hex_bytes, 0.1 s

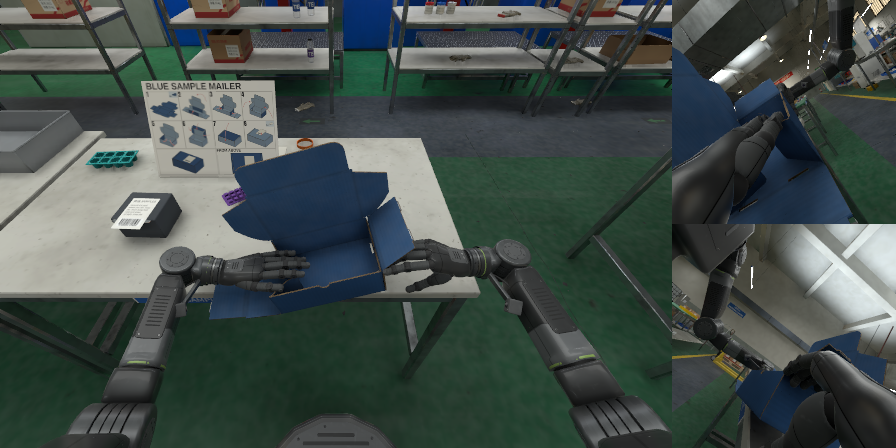R 137 516 316, -80 60 -3, -59 -80 -3, 85, tips 15 -3 125, 22 102 124, 4 92 126, -13 97 122, -27 96 106. L -137 596 333, 63 78 -3, -78 62 -9, 29, tips 54 -104 74, 27 -143 97, 4 -153 102, -17 -142 101, -39 -123 86. Base. Head 0 46. Camera 1405, 0 73 68, 100 0 0

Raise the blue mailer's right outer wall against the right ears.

7FC80486586680A7EA42280088380D7F77B28097F77D38018007E18008077E48197FC8057FF800800800A9B8008008008008008008008008008008008007FD816810800800800800800
